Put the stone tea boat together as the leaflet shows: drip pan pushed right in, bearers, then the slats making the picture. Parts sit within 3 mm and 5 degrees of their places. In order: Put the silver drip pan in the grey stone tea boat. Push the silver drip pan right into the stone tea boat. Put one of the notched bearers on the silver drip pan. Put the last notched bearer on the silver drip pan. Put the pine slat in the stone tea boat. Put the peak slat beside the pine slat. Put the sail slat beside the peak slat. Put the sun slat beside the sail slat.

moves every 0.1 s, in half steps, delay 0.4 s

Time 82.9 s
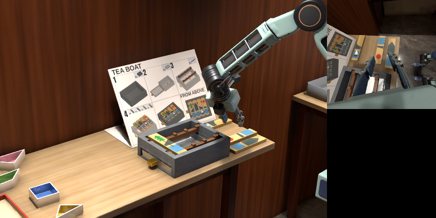C523 R566702691534578553585500447048e608591637

R507544502500516500500
R502536501500510500500
R500522500500506500500
R500510500
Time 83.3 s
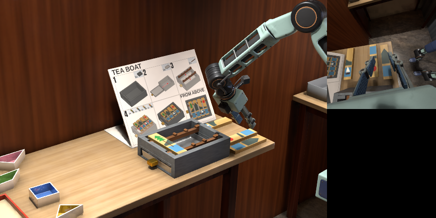C523 R577706696546578543569500427048e607594642

hold
hold
hold
hold
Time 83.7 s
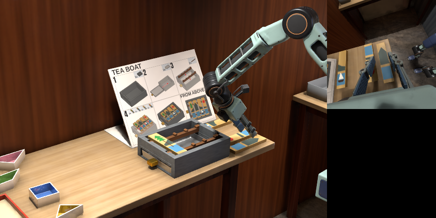C523 R578714697550578539562500421048e603600646

hold
R504514499
R508528498
R508532500500498500500
R506528500
R504524501
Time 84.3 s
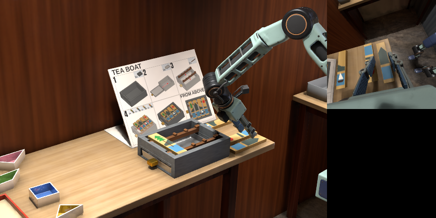C523 R578715697550578538561500421048e603600646

R502520499
R500512500
hold
hold
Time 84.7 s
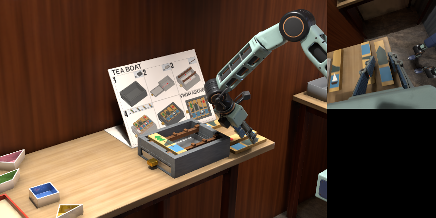C523 R580721696549578539562500422048e601602647

R500498500500500500460
R500500500500500500460
R500500500500500500460
hold
hold
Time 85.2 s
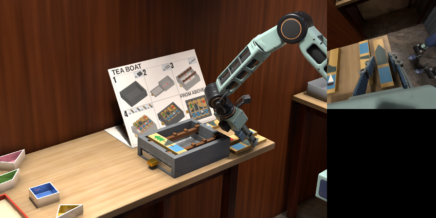C523 R580723697549578539562500422048e600604647

R500500500500500500460
R500500500500500500490
R500500500500500500490
R500500500500500500490
hold
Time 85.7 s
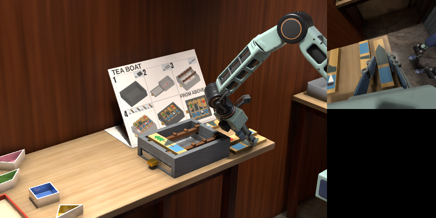C523 R580723697549578539562500422040e600604647

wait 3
R500478500500492500500
R500452500500482500500
R499424498500474500500
R498410501500470500500
R494410500499466498500
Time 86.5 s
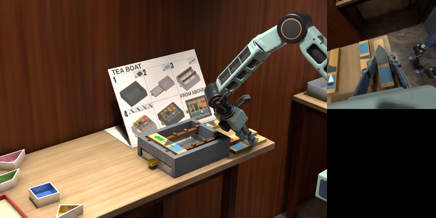C523 R580723697549578539562500422039e600604647

R488418495499466498500
R477434492502466499500
R466452488500464500500
R455470485499464498500
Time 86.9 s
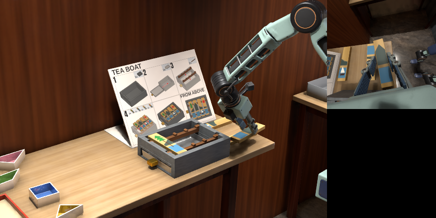C523 R580709697541578547576500435039e609592641

R445486481500466500500
R438500477500466500500
R434506476500464500500
R431508475500464500500
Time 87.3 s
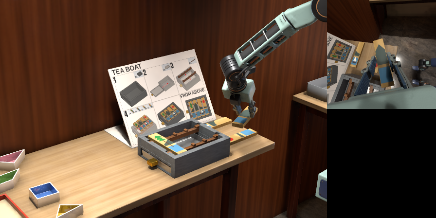C523 R575694695526578557591500458039e620583633

R431508475501464502500
R433508474501464502500
R433508474500464500500
R431508475500464500500
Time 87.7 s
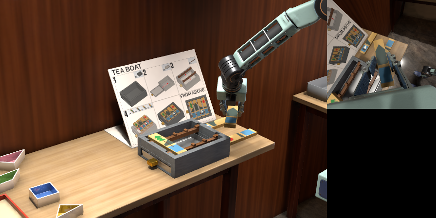C523 R562693690511578562599499483039e620582630

R431508473501464502500e492508508
R433510472501464502500
R433510474500462500500
R433508474500464500500
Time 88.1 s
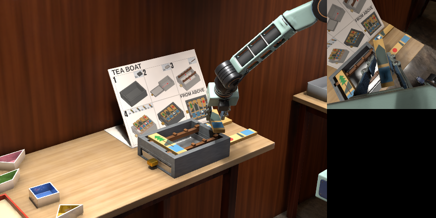C523 R547695685494578562599499511039e617583630

R433508474501466502500
R442508478501468502500
R454508483500474500500
R472516489498484501500
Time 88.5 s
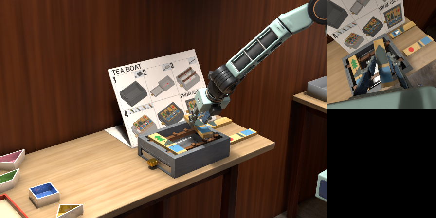C523 R534697679479578559594500534039e614585632

R486522495498492501500
R496518499
R500508500
hold
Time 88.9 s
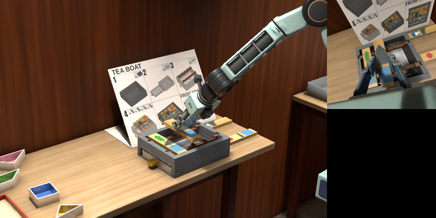C523 R519699674464578551581499558039e611588634

R500500500
hold
hold
hold
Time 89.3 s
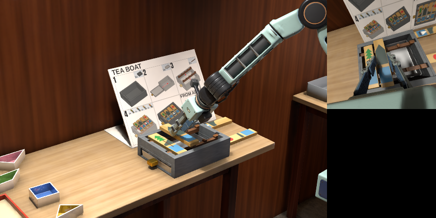C523 R517702673462578549579500561039e609589635

R500502500
R500508500
R500510500501498502500
R500512500
R500510500
R500512500
R500512500
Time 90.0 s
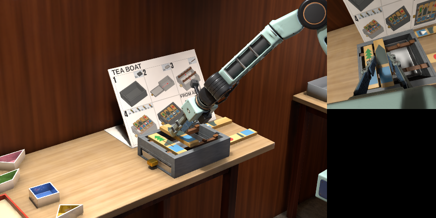C523 R517703673462578549579500561039e609590635

R500510500
R502510499
R502510499
R500508500
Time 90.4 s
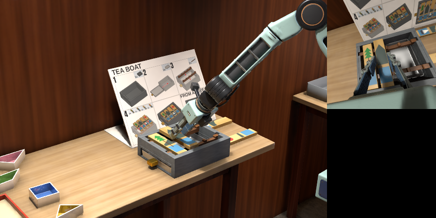C523 R517706673461578549579501562039e608591635

hold
R500500500
hold
hold
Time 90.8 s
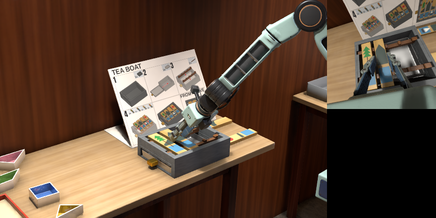C523 R517708673461578549579501562039e607592635

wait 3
R500500500499500498510
R500500500499500498504
R499500502500500500500
hold
R500496500
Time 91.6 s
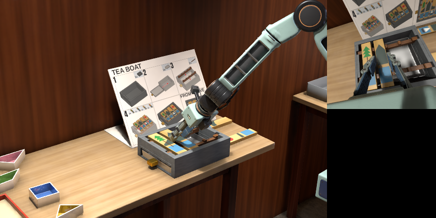C523 R517708673461578549579501562039e606592635

R502486499
R502474501500504500500
R503464505500514500500
R506466515500522500505
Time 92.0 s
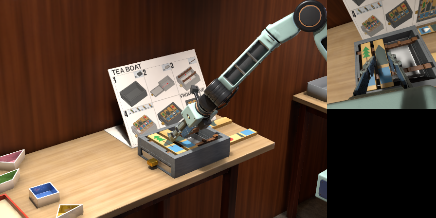C523 R517708673461578549579500562043e606592636

R516476529501528502500
R524490545502532501500
R529498556502536499500
R532504558500536500500
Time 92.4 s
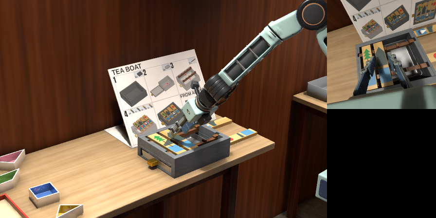C523 R517703674463578551581500558043e608590635

R532504560502536499500
R532502560502536499500
R532504558502536499500
R534504559502536499500
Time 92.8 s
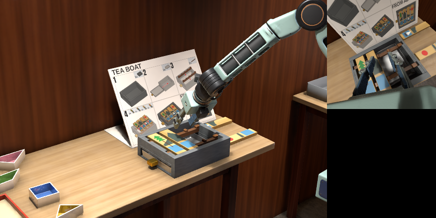C523 R522700683476577559593500537048e607591635

R532502558502536501500
R532502558502536501500
R532504558502536499500
R534504557502536499500
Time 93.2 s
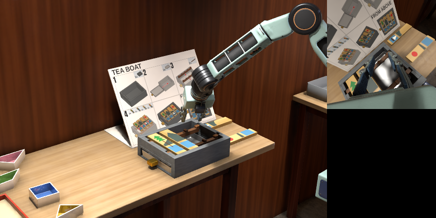C523 R529701696494577564600500510048e604595639

R534504557502536499500
R532502558502536499500
R531502556502536499500
R532504558502536499500
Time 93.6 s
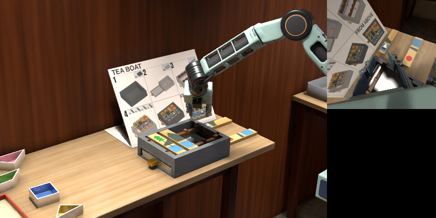C523 R536701709511576564598500482048e600601644

R532504558502536499500
R531508554502536499500
R528516551502534499500
R523528541502530499500
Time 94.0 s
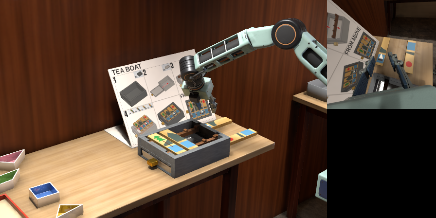C523 R543702721529576558589500455048e596610650

R515542525501526498500
R507546513501520498500
R501544504502514499500
R501532502502508501500
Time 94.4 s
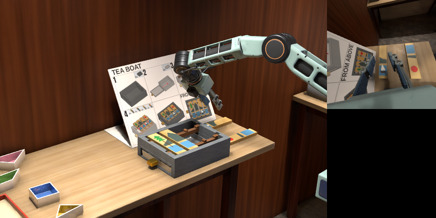C523 R550704734545575548574500432048e591625657

R500516500
R500504500
R500502500
hold
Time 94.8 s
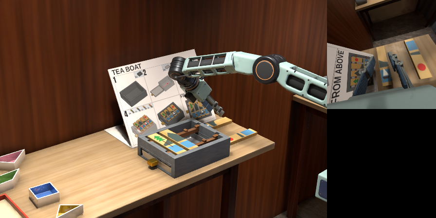C523 R552713737553575540561499421048e587643661

hold
hold
hold
R498518501
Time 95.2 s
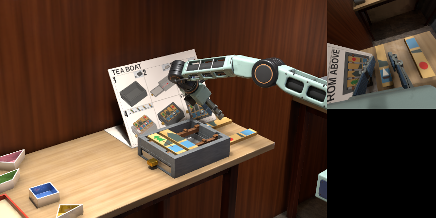C523 R552716737553575540560500420048e587645661

R496536499
R496540499501498498500
R498528499
R500514500500500500500
hold
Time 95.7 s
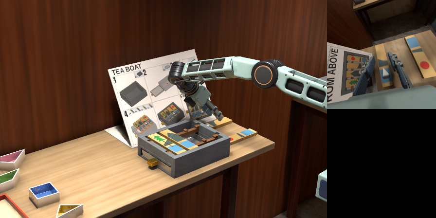C523 R552718737553575540560500420048e586646661

R500502500
R499502498500500500460
R500500500500500500460
R500500500500500500460
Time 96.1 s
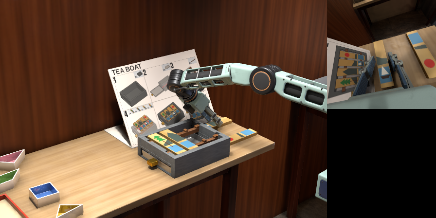C523 R552723737553574541561500421048e585651661

R500500500500500500490
R500500500500500500490
R500500500500500500490
hold
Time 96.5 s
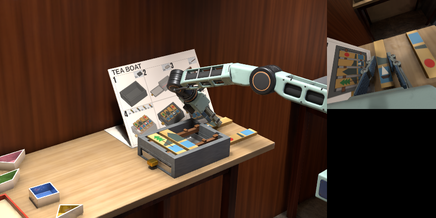C523 R552724737553574541561500421040e585651661

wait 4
R500474500
R500444500
R499416496500498500500
R497404490500494500500
R493414481500484500500
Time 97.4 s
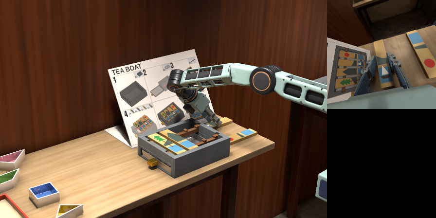C523 R552724737553574541561500421039e585651661

R488436470500476500500
R483464461500470500500
R480484456498466499500
R479496454498462499500
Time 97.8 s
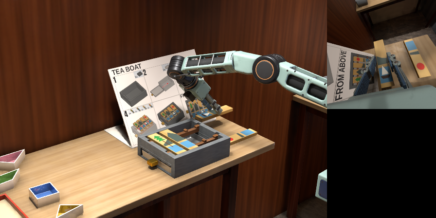C523 R551707736552574542563500422039e587639660

R477500452498462501500
R479500452500464500500
R479500454500464500500e522448465
R478500454498462501500
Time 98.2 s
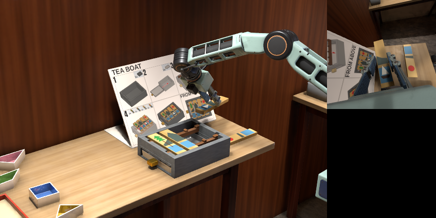C523 R549698730543574552577500436039e593618654

R479500454498462501500
R479500454500464500500
R479500452499464498500
R477500452498462499500
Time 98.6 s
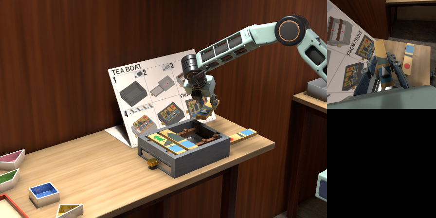C523 R543698718524574563593500464039e598605647

R479500454498462501500
R479500454500462500500
R479500452500462500500
R479502452498464501500
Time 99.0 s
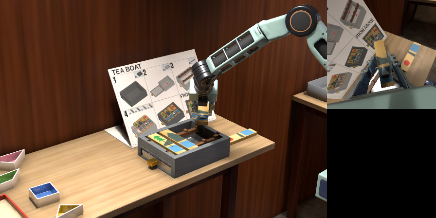C523 R539698709507574567599500489039e604596641

R479502452498464501500
R479500452500462500500
R479500454500462500500
R483502459500468500500
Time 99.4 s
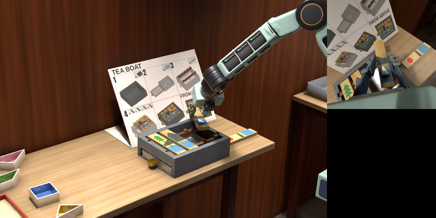C523 R534698697485574566598500522039e610590636

R487504466500474500500
R490514478500482500500
R495520489500490500500
R499518496
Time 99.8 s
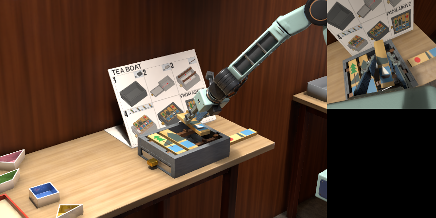C523 R529699686467574559587500549039e614586633

R500510500
hold
hold
hold
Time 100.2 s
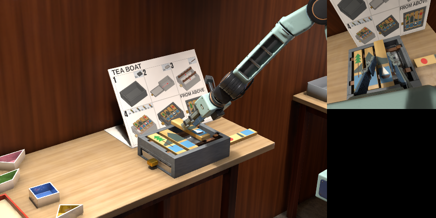C523 R527701681459574554580500560039e615585633

hold
hold
R500502500
R499504498
R498508499
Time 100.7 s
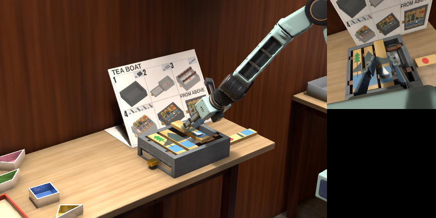C523 R527703681459574553579500561039e614586633

R500510500
R500512500
R500512500
R500510500
R500510500
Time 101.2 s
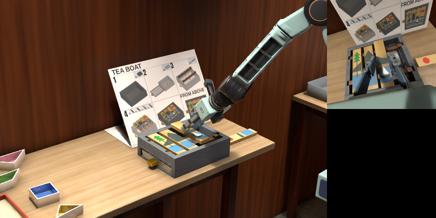C523 R527704681459574553579500561039e613586633

R500510500
R502512499
R500508500
hold
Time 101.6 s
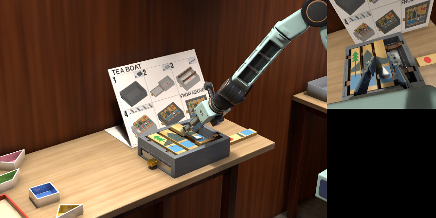C523 R527706681459574553579500561039e612588634

R500500500
hold
hold
hold
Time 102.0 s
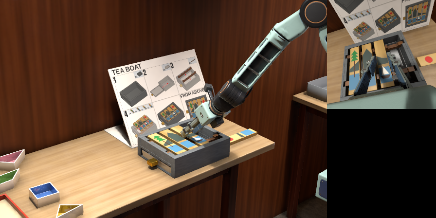C523 R527708681459574553579501561039e611588635

hold
hold
R500500500500500500510
R500500500500500500504
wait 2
R499496498
R499486498
R499474498500496500500
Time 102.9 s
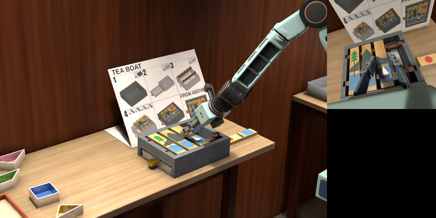C523 R527708681459574554579500561043e611588635

R502460499500488500500
R509456502499478498505
R519456503497470497500
R530466504497466495500
